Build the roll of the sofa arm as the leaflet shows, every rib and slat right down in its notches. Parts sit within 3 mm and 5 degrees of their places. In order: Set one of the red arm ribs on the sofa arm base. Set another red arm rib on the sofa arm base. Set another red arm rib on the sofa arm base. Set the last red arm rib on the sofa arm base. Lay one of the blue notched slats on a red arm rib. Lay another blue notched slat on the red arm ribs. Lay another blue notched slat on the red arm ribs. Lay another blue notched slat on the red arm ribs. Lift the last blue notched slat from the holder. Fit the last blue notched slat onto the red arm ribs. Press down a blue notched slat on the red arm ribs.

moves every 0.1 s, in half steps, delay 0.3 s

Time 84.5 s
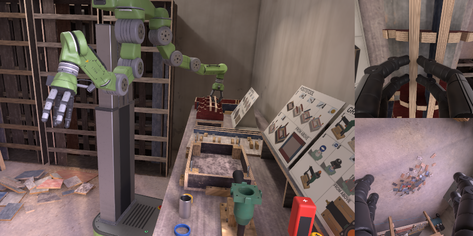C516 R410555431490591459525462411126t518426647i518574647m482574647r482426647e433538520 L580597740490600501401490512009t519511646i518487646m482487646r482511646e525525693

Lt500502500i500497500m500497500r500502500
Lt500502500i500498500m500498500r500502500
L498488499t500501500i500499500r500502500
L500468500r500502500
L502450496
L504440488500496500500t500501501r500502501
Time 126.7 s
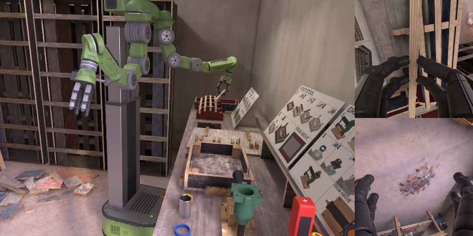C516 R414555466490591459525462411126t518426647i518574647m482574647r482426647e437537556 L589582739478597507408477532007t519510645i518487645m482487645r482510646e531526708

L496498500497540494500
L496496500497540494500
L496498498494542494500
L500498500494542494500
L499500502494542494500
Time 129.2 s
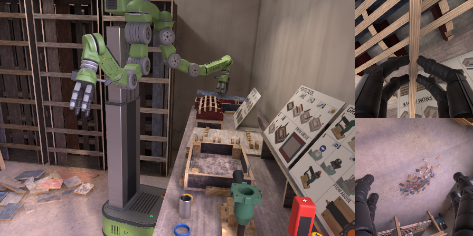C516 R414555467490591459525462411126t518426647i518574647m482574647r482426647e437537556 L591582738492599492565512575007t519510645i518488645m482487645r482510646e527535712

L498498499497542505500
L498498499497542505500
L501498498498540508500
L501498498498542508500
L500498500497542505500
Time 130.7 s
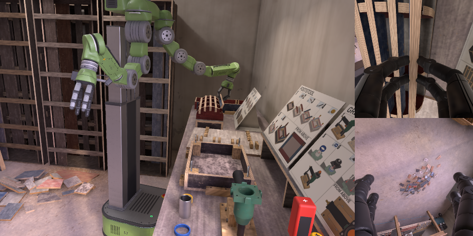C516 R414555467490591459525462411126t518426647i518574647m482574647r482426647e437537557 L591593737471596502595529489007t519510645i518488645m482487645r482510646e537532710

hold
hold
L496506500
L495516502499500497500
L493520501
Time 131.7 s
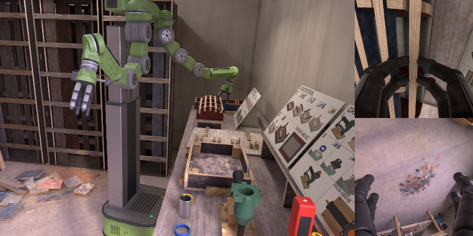C516 R414555466490591459525462411126t518426647i518574647m482574647r482426647e437537557 L591600737473596503596527489007t519510645i518487645m482487645r482510645e536534710

hold
hold
L495510502498498504500
L496498500
L497488501496498503500
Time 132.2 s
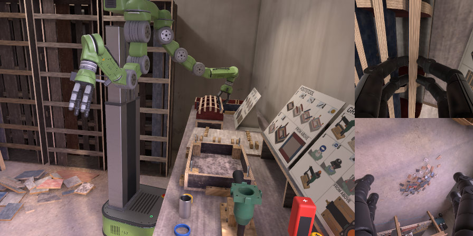C516 R414555466490591459525463411126t518426647i518574647m482574647r482426647e437537557 L591600737473596503596527489007t519510645i518487645m482487645r482510645e536534710

L497480501
L497480501
hold
hold
hold
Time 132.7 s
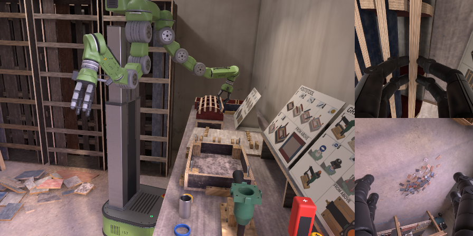C516 R415554467489590459525462411126t518426647i518574647m482574647r482426647e437537557 L592598738472596501595528489007t519510645i518487645m482487645r482510645e536533710

L503488499503498499500
L505478498
L503480499
hold
hold
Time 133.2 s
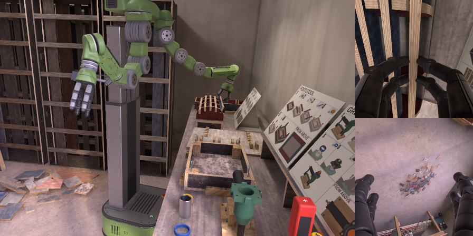C516 R414555467490591459525462411126t518426647i518574647m482574647r482426647e437537557 L592596737472596502595528490007t519510645i518487645m482487645r482510645e537533710

hold
L496508503501502498500
L495516504
L492520502500502500500
L492518502
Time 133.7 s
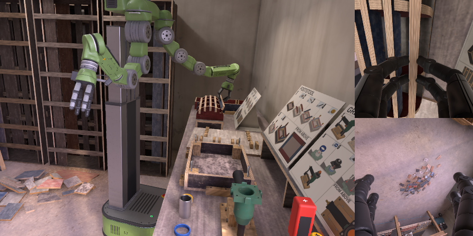C516 R414555467490591459525462411126t518426647i518574647m482574647r482426647e437537557 L592594737472596502596528490007t519510645i518487645m482487645r482510645e537532710

L492520502
L495520502
L495518502
L496520500
L496522500
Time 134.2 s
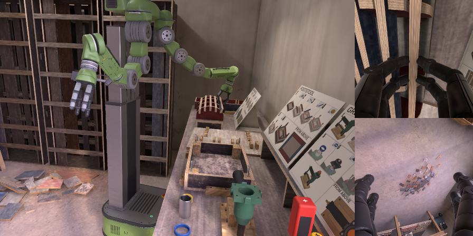C516 R414555467490591459525462411126t518426647i518574647m482574647r482426647e437537557 L591600738472596503595528489007t519510645i518487645m482487645r482510645e536534710

hold
hold
hold
hold
hold
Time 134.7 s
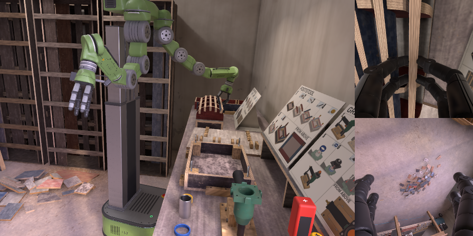C516 R413555466490591459525463411126t518426647i518574647m482574647r482426647e437537557 L591600738473596504596527489007t519510645i518487645m482487645r482509645e537533710

hold
hold
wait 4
L496508498
L499494497
L501484498498498504500
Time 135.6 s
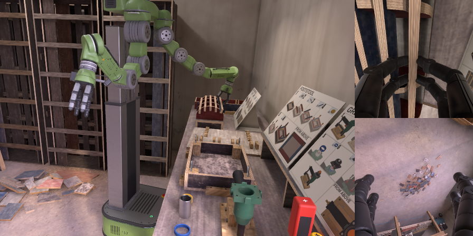C516 R413555466490591459525463411126t518426647i518574647m482574647r482426647e437537557 L591600738473596504596527489007t519509645i518487645m482486645r482509645e537533710

L501476498
L501478498
L496490498
hold
L497498501
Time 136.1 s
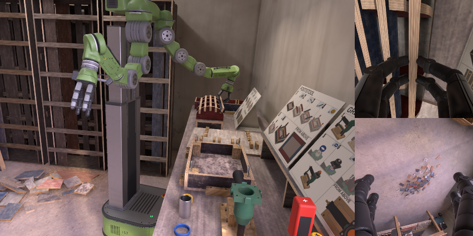C516 R415554467489590459525462411126t518426647i518574647m482574647r482426647e437537557 L592597737472596502595529489007t519510645i518487645m482487645r482509645e537533710

L497496501498500499500
L495476502
L490452501
L482434504501494498500
L473428504501490498500
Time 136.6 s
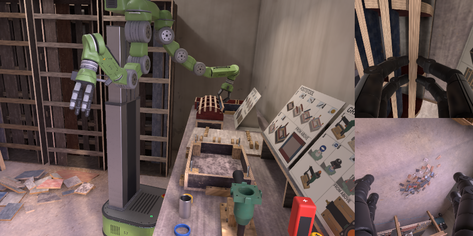C516 R414555467490591459525462411126t518426647i518574647m482574647r482426647e437537557 L592596737472596502595528489007t519510645i518487645m482487645r482509645e537533710

L472438505501482494500
L472460505503470490500
L474482506503460490500
L477494506502458488500
L479498505502458488500
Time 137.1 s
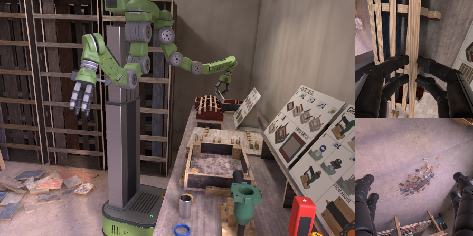C516 R414555467490591459525462411126t518426647i518574647m482574647r482426647e437537557 L587580738476597501597524499007t519510645i518487645m482487645r482509645e532531710

L479498505504460488500
L479498505504460488500
L480498503503460486500
L480498503502458488500
L482500504503458490500
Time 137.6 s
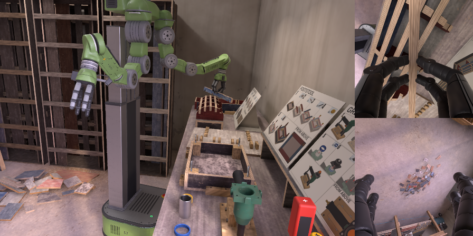C516 R414555467490591459525462411126t518426647i518574647m482574647r482426647e437537557 L581579738488599498592512537007t519510645i518487645m482487645r482509645e522534709

L485500503504458493500
L486500504502458496500
L489500503501458498500
L489500503501458498500
L489498503500458500500
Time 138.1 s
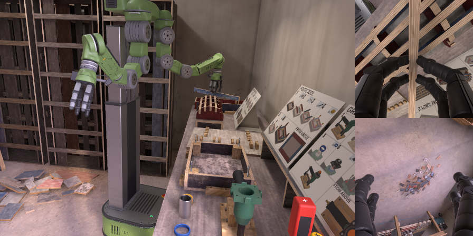C516 R414555467490591459525462411126t518426647i518574647m482574647r482426647e437537557 L577579739499600499572502569007t519510645i518487645m482487645r482509645e513538707

L489498503500458500500
L490498501500458500500
L490500501500458500500
L494498503500456500500
L496498503500456500500
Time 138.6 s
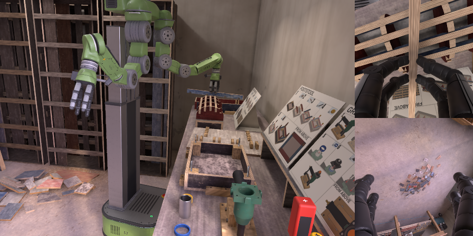C516 R414555467490591459525462411126t518426647i518574647m482574647r482426647e437537557 L575579739500600499540501592007t519510645i518487645m482487645r482509645e510537706

L499498502502458501500
L500500500502458501500
L500500500501458498500
L502498501501458498500
L504498500500458500500
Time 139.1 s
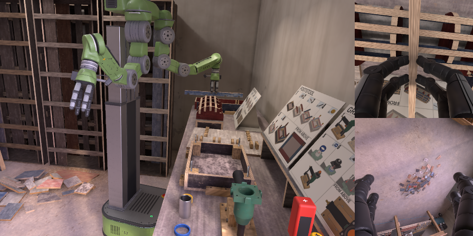C516 R414555467490591459525462411126t518426647i518574647m482574647r482426647e437537557 L574579740500600500501500600007t519510645i518487645m482487645r482509645e508535705

L506498501500458500500
L506498501500456500500
L506498501502456501500
L507498499504458502500
L507500499504458505500
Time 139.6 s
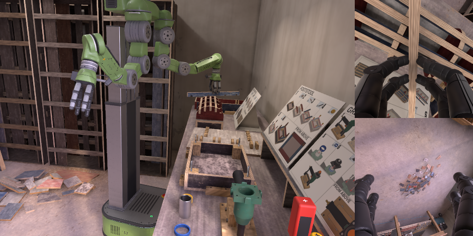C516 R414555466490591459525462411126t518426647i518574647m482574647r482426647e437537557 L576579739500600501462499592007t519510645i518487645m482487645r482509645e509533705

L510498499506458506500
L514496499507460508500
L514498499506460510500
L514498499508460511500
L514498499508460511500
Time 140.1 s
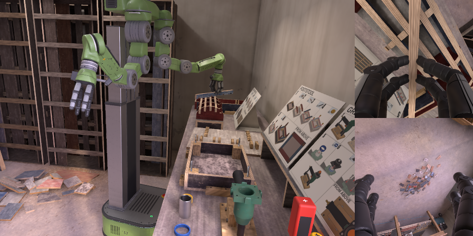C516 R414555466490591459525462411126t518426647i518574647m482574647r482426647e437537557 L578579739495600504429494570007t519510645i518487645m482487645r482509645e512530705

L517498498508460511500
L516500500509460512500
Re500502500 L516500500509460512500e544452508
L517514498506464510500e544468508
L520532497505470507500
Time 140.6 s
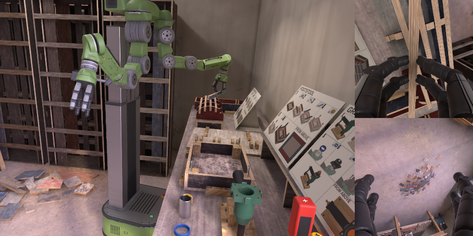C516 R414555466490591459525462411126t518426647i518574647m482574647r482426647e437537557 L583579739482598506410481538007t519510645i518487645m482487645r482509645e521523706

L519552499504480505500
L519558499504490502500
L513560498
L512550499
L507532499
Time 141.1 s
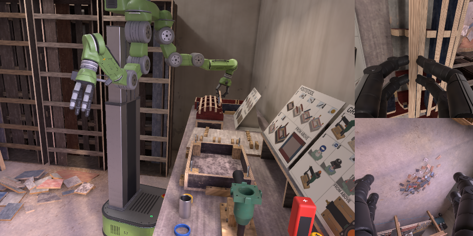C516 R414555466490591459525462411126t518426647i518574647m482574647r482426647e437537556 L588588738472596505405471512007t519510645i518487645m482487645r482509645e533517709

hold
hold
hold
hold
L497500501499500497500
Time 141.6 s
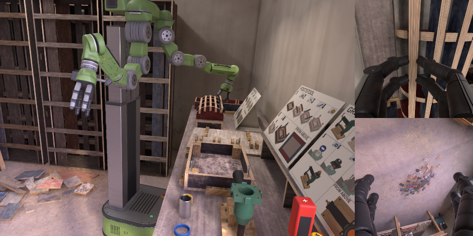C516 R414555467490591459525462411126t518426647i518574647m482574647r482426647e437537556 L590597738471596505405471511007t519510645i518487645m482487645r482509645e537520710

Re500498500 L496502500498500495500e487528500
L493506501497498494500e484530500
L492510502
L495512502499500497500
L495518502
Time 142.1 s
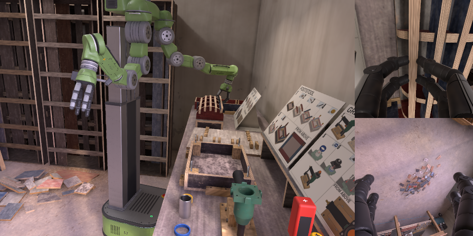C516 R414555467490591459525463411126t518426647i518574647m482574647r482426647e437537556 L590598738474596505404474511007t519510645i518487645m482487645r482509645e535523709

L497518501
L497516501
hold
hold
hold
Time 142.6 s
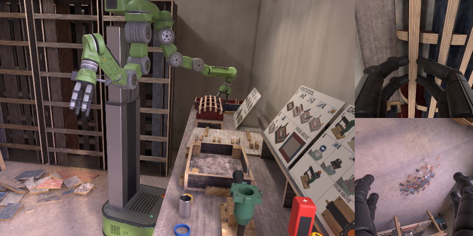C516 R414555467490591459525462411126t518426647i518574647m482574647r482426647e437537556 L589602738475597504404475511007t519510645i518487645m482487645r482509645e533526709

L497504501t500483492i500526487m500526487r500475486
Lt499500500i500501500m500501500r500499500
Lt500501500i500499500m500499500r500501500
Lt500501500i500499500m500499500r500501500
L497504501t500501499i500499499m500499499r500501499
Lt500502500i500498500m500498500r500502500
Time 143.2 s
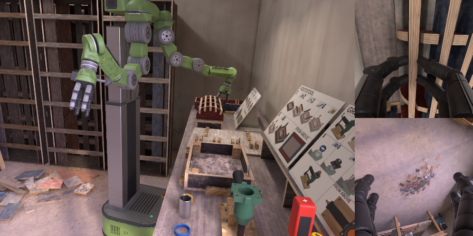C516 R414555466490591459525462411126t518426647i518574647m482574647r482426647e437537556 L589602738475597504404475511010t518511646i518486646m482485646r482511646e534526709

Lt500502500r500503500
Lt500501500i500499500m500499500
L498492499i500501500m500501500
L503470499i500501500r500503500
L510448499
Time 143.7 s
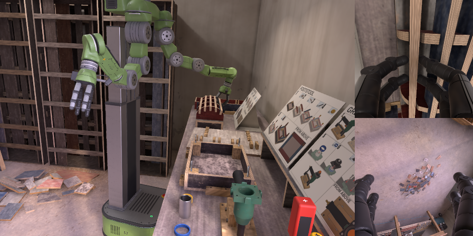C516 R414555466490591459525462411126t518426647i518574647m482574647r482426647e437537556 L590602738475597504404475511015t519514646i518483646m482483646r482512646e534526709

L512432499t500501500i500499500m500499500r500503500
L510434499t500502501r500503501
L505446498t500503501i500498501m500498501r500503501
L502466501t500503501
L499486502
